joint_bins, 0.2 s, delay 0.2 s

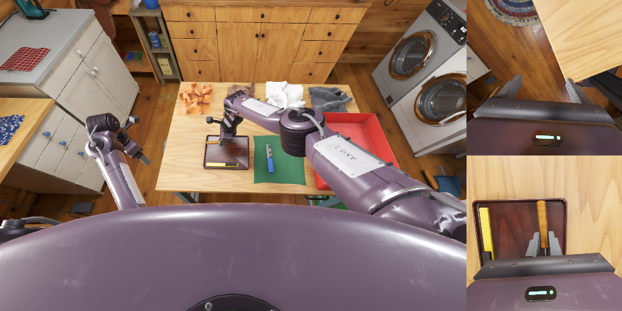R joints 66 -10 -106 25 -53 14 37, 558 63 19, -1 31 -95, 100 4 0, 17. L joints 6 -2 32 101 -18 -106 -46, 429 394 114, -1 0 -100, -54 -84 1, 92. Torso joints 845. Base. Head 0 63. Camera 119 2 735, 45 0 -89, 0 -100 0

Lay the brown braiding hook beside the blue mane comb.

132 140 136 149 124 118 131 33 128 128 128 128 128 128 128 213 128 128 128 128 128 128
